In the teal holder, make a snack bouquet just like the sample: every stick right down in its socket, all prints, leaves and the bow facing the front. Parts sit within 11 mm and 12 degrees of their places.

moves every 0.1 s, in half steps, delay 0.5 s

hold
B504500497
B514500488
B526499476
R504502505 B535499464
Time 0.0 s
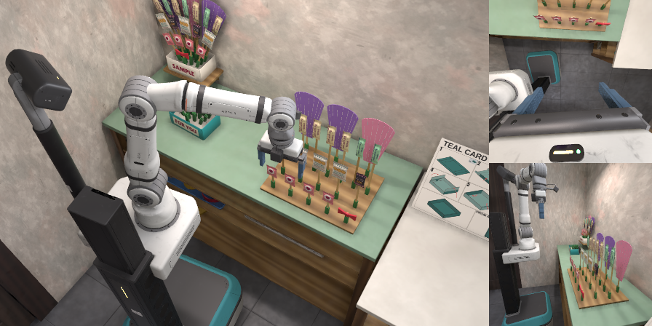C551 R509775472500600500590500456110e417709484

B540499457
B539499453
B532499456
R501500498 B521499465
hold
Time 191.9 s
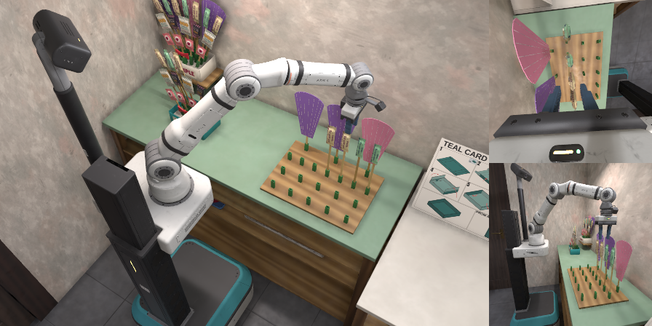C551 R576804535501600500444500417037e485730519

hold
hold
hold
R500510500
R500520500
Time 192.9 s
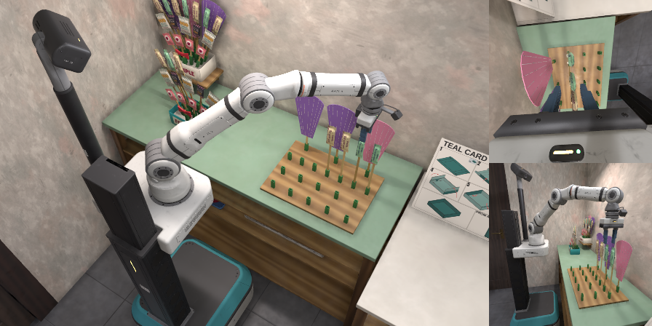C551 R585807529501600501444501417037e493739517

R500528500
R500514500
hold
hold
R500500500500500500474
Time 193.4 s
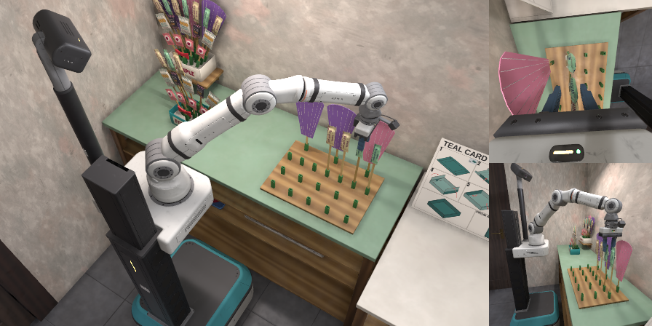C551 R585819530501600501444501417037e494741517

hold
hold
hold
hold
R500498500500500500493
hold
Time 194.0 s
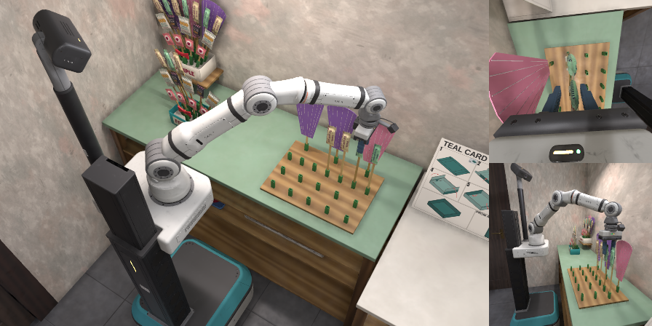C551 R585822530501600501444501417035e495742517

hold
R498500499500500500504
hold
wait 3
R500484500
R500468500
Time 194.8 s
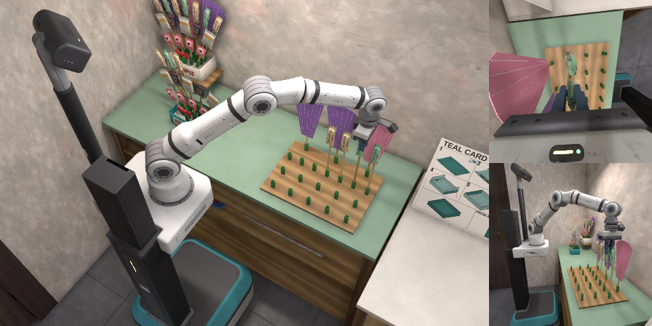C551 R585822530501600500444501417015e495742517

R500452500
R499450497
R494452494
R485460486497500501500
R466462478495498501500
R448468474493498500500
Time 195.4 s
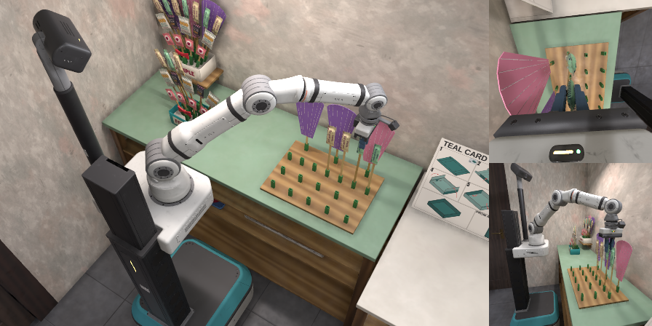C551 R585818530501600501444501417015e495741517

R431474488
R420482511496498500500
R413486537
R408490558499500502500
R408490567
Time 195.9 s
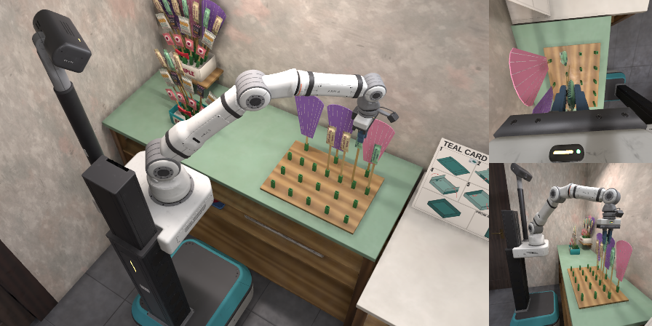C551 R581807527500600498445499416015e490735516

R409492569
R410492570502502501500
R410492570
R410492570502502501500
R409492569502502501500
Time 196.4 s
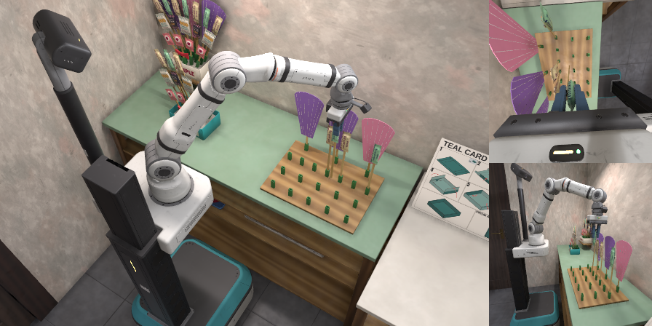C551 R559803534501600496446497416015e473719518

R409492569
R411492569502502501500
R410494570502502501500
R410494570502502501500
R410492570
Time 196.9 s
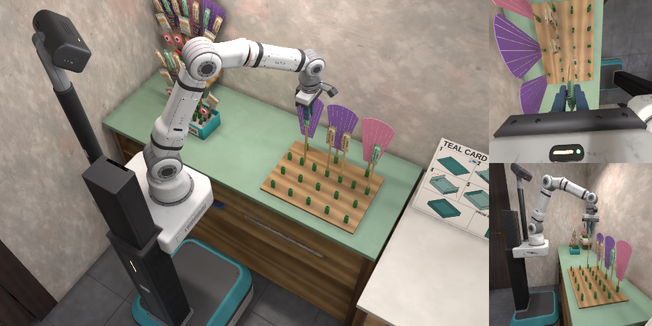C551 R535801552501600496444497417015e456709522

R410492570502502501500
R410492570
R410492570502502501500
R410492570502502501500
R410492570
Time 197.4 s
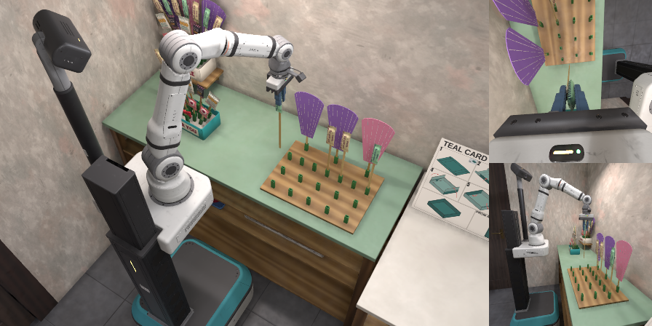C551 R512799570501600497443498418015e441704524

R410492570502502501500
R410492570
R412492571
R412492571502502501500
R411494573
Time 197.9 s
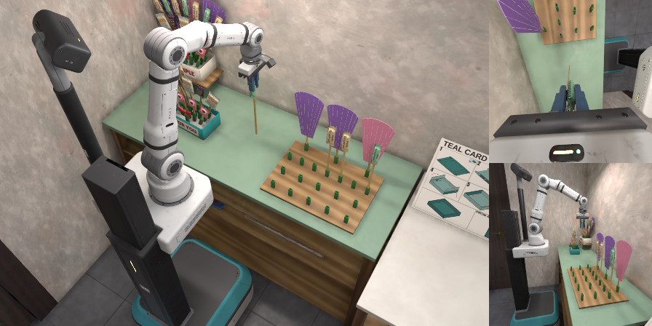C551 R488797589501600498442499419015e431702526

R409494572503502499500
R411492573
R410492570
R412496571502502501500
R412502571
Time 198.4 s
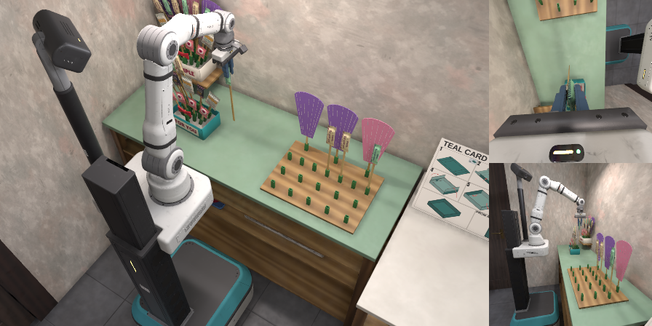C551 R465795607502600498440499420015e425702530

R417510567502502504500
R426516559
R444518544
R465516528
R483510513502500501500
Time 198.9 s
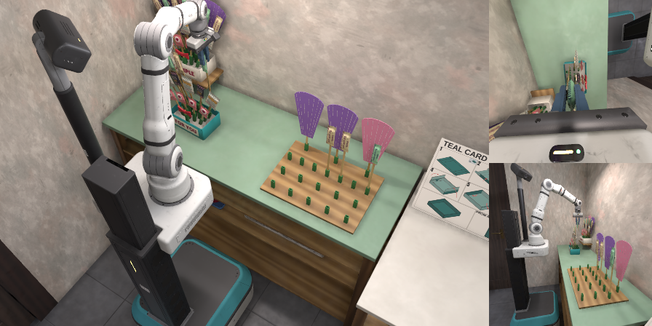C551 R441794625502600499439501420015e421704539

hold
hold
hold
hold
R500502500
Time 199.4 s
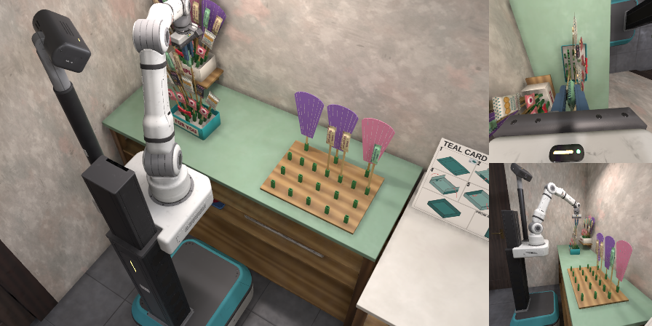C551 R426798637501600500439501421015e417708549

R502504501
R502508501
R502508501
R500508500
R500510500
R500512500
R500512500
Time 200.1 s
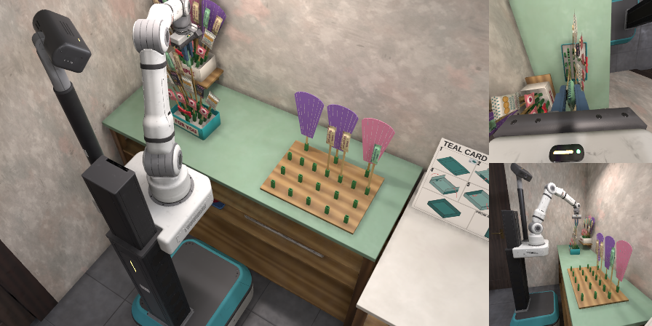C551 R426798637501600501439501421015e417708549

R500510500
R500510500
R500512500
R500512500
R500512500
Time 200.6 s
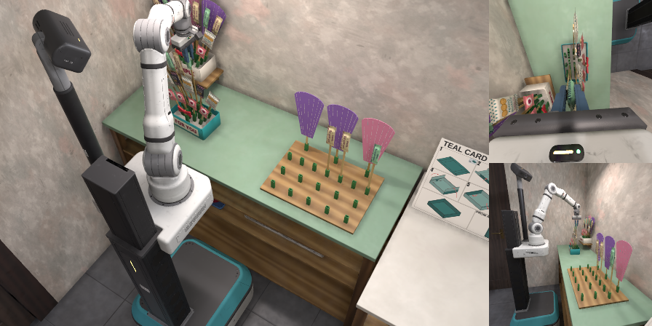C551 R426801637501600501439501421015e417708551

R501510498
R501510498
R500512500
R500512500
R500512500
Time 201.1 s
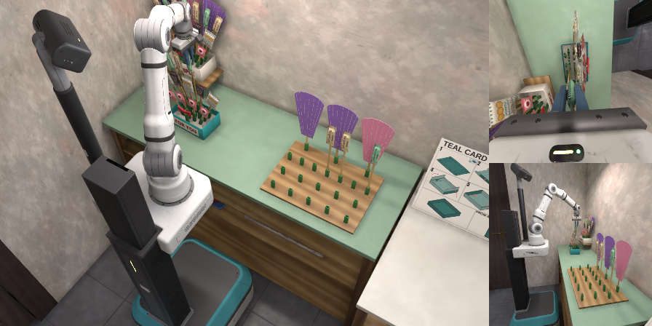C551 R426804637501600501439501421015e417709552

R500510500
R500512500
R500510500
R500508500
R500506500
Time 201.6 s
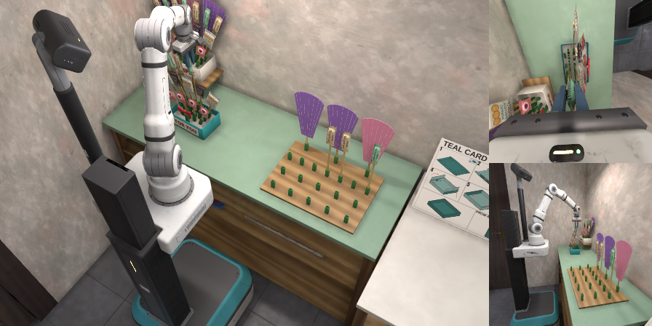C551 R426807637501600501439501421015e417709553

R500506500
R500506500
R498506499
hold
R500500500
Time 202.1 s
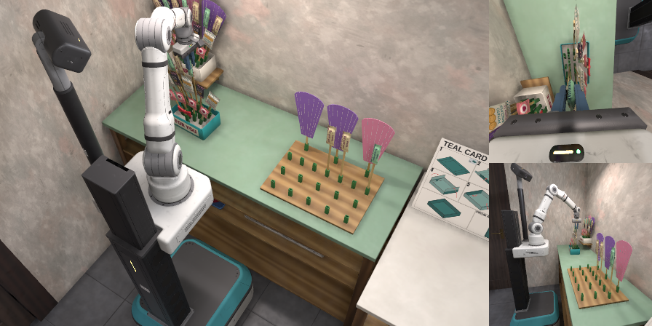C551 R426810637501600500439501421015e418710554

hold
hold
hold
hold
hold
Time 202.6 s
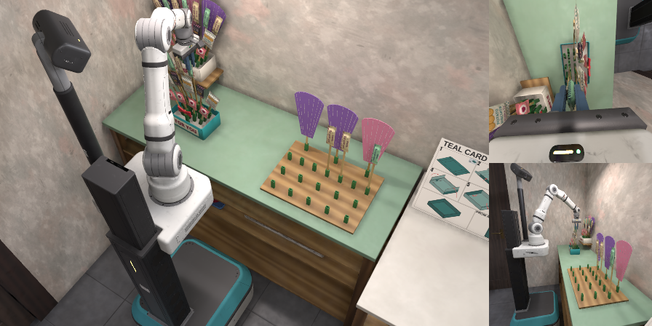C551 R426811637501600501439501421015e418710554

R500500500500500500515
hold
hold
hold
hold
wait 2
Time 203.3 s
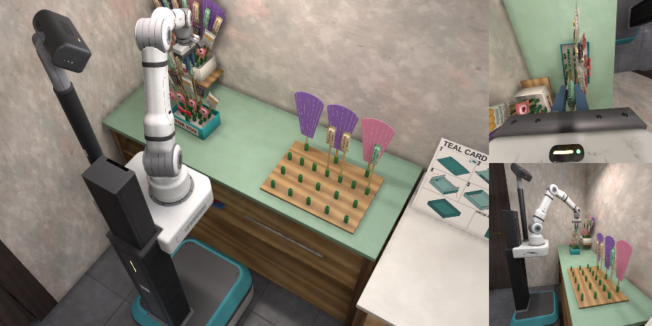C551 R426811637501600501439501421015e418710554

hold
R500484500
R500466500
R499450497
R499442497
R504446498
R511458493500500500507
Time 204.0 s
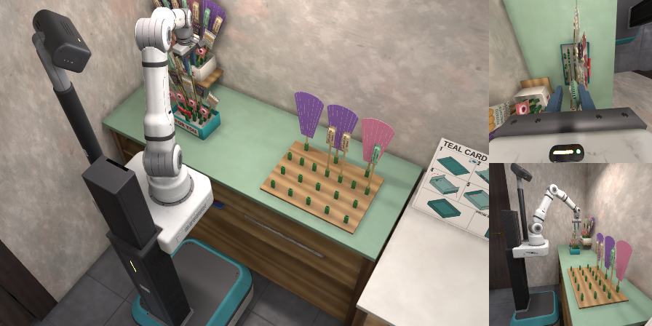C551 R426811637501600501439501421030e418710554

R526470483
R543476470
R564486454
R582494443
R590500437500498500500
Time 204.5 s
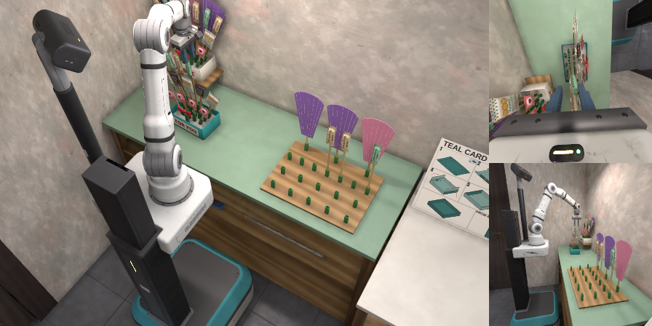C551 R426799637501600501439501421030e417708549

R593504436
R593508436
R593508436498498499500
R593508436
R594508434
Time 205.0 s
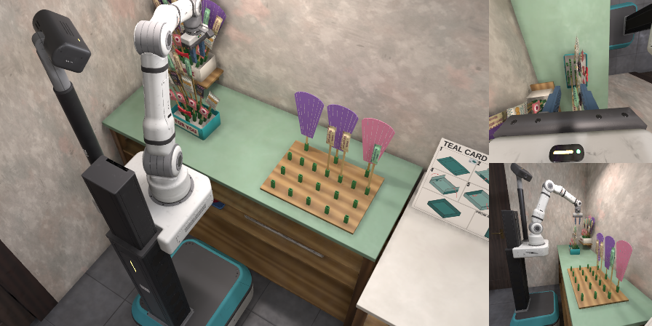C551 R439794628500600501439501421037e421705541

R594508434
R593508436500498500500
R593510436
R595510437
R595508437498498499500
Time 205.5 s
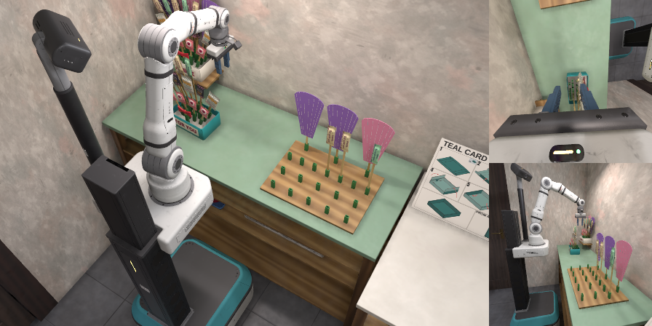C551 R464796611500600501440501420037e426702533

R593508436
R593508436
R593508436
R595508437499498497500
R595510437
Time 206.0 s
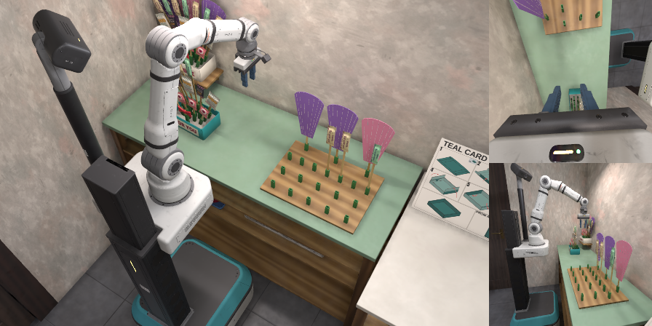C551 R488798594499600501441501419037e433703529

R593508436
R593508436
R595508437500498500500
R595510437
R593510436498498499500
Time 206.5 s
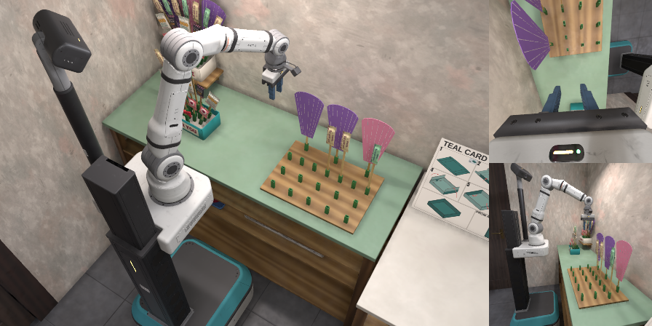C551 R513800578500600501442501418037e443705528

R592510438
R587512442
R580514450501498498500
R562512462
R540508475
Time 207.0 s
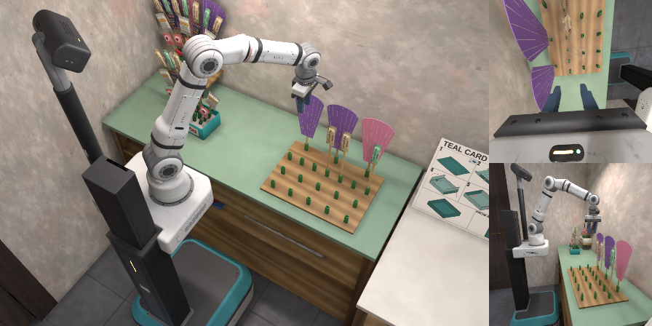C551 R537802561499600501443501418037e458711526

R519504488
hold
hold
hold
hold
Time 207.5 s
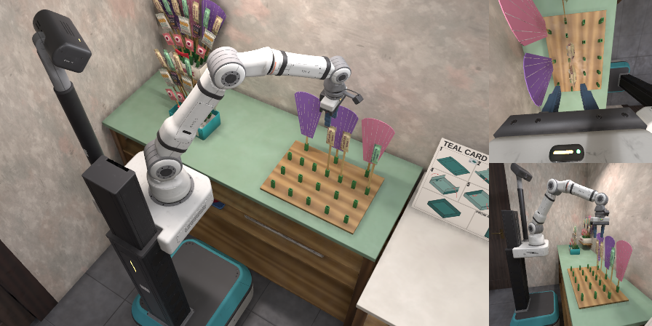C551 R559806547500600501444501417037e473720523

R500510500
R500522500
R500536500
R500544500
R500550500
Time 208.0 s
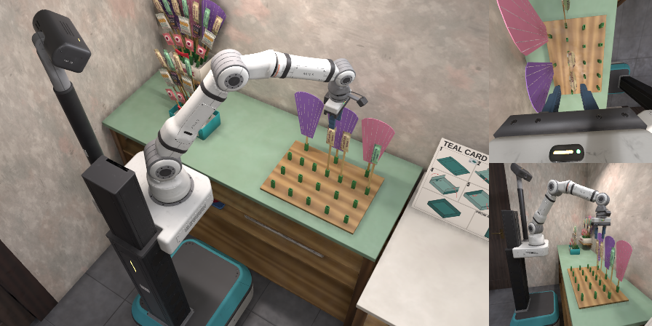C551 R561806546500600501445501417037e475721522

R500550500
R500540500
R500530500
R500514500
R500504500
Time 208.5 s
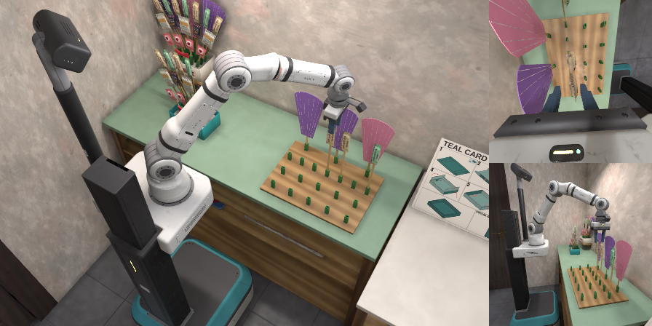C551 R561814546500600501444501417037e476722523

hold
R498498499500500500475
hold
R500500500
hold
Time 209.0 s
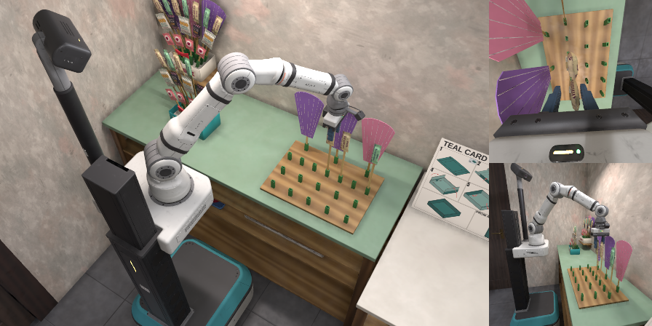C551 R561822546501600501444501417037e479725524

hold
R500500500500500500493
hold
hold
R500484500
R500468500
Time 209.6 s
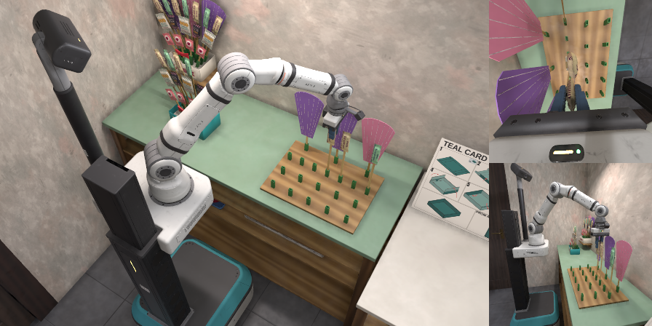C551 R561822546500600501444501417017e479725524

R498452499
R497448501
R493450505
R484458512
R462464526501500503500
R438470543501502503500
R419476555501502503500
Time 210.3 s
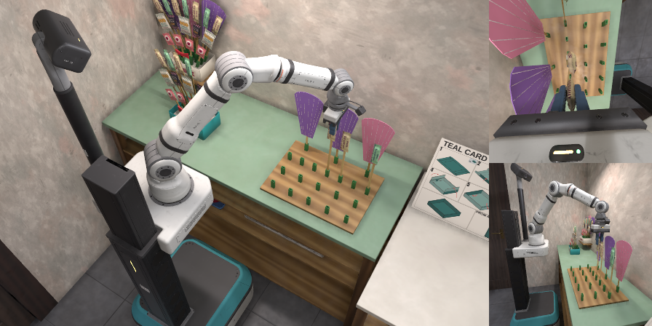C551 R561815546501600501444501417016e477723523

R408482562502502504500
R406488566
R405490567502502504500
R402492568502502504500
R403492566504502505500
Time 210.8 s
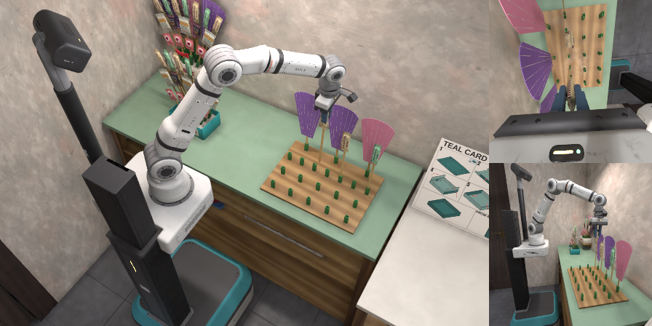C551 R552805553500600501444501417016e470717524

R403492566
R406490566502500504500
R405490567502502504500
R405492567504502505500
R405492567
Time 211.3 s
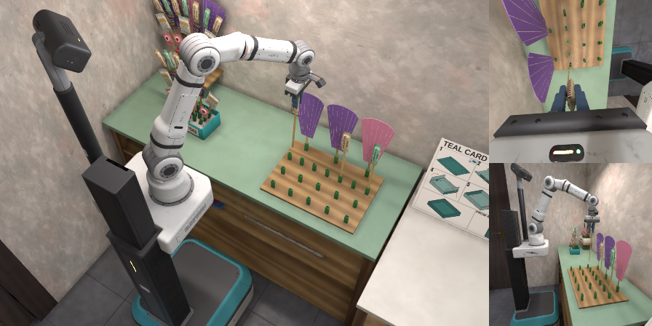C551 R527803570497600503442501418016e454709527

R405492567502502504500
R403492566502502504500
R405490567504502505500
R405490567
R405492567502502504500
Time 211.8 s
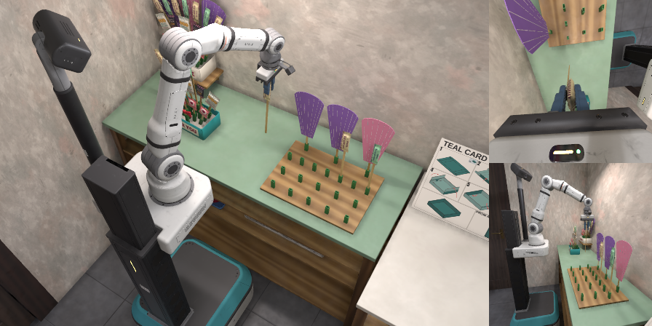C551 R502800587495600505441501419016e441705529

R405492567502502504500
R405492567504502505500
R405494567
R405496567502500504500
R412502564
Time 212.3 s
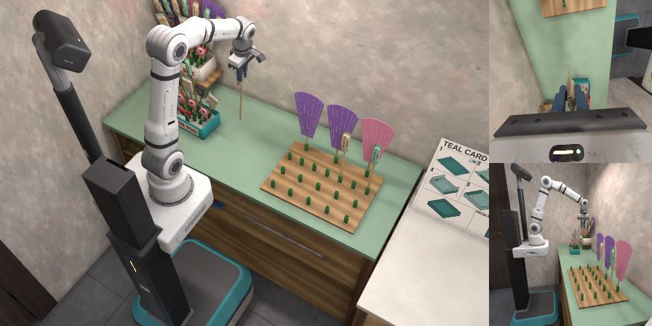C551 R477798605493599507440501420016e432703531

R419508555
R439512541502502501500
R459510527
R481508512
R495502504499500502500
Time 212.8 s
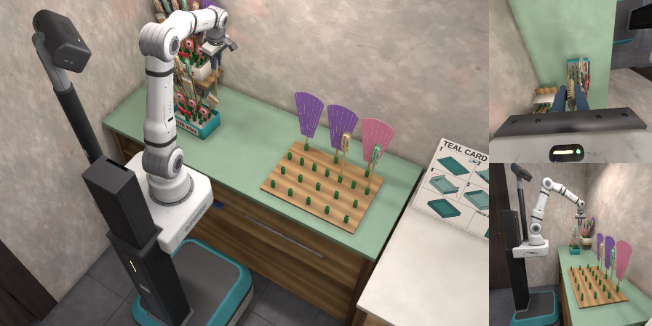C551 R451797622490599509439501421016e426703536

hold
R502500501500500500500
R500500500
hold
R498500496
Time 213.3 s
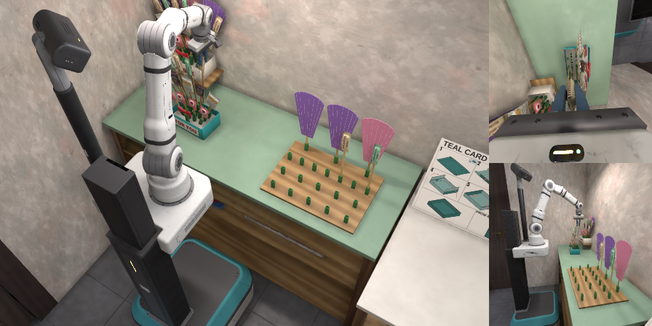C551 R440799630490599509439501421016e423705541

R496504495
R494506494
R494506494
R494504494
R494504494
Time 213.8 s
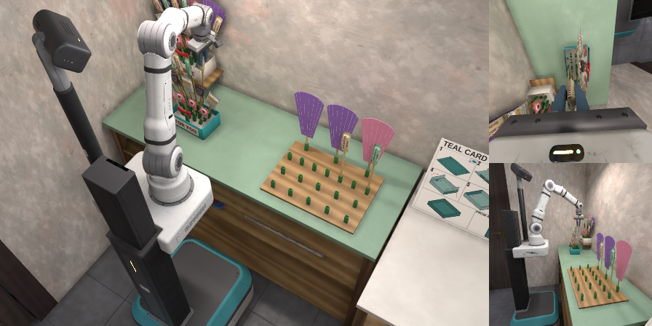C551 R440799630489599509439501421016e423705542

R495508497
R498510499
R499512502
R499512502
R497512501
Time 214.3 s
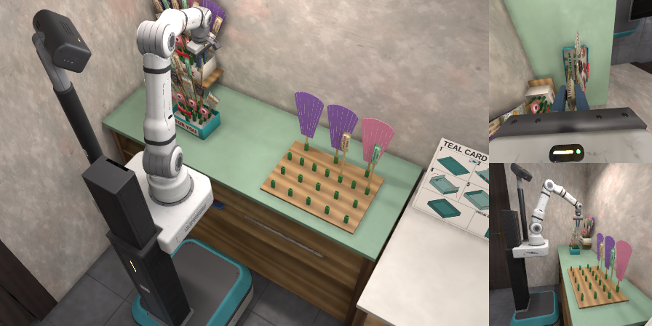C551 R438801628489599509439501421016e422705541

R498510499
R500510500
R499512502
R499512502
R499512502
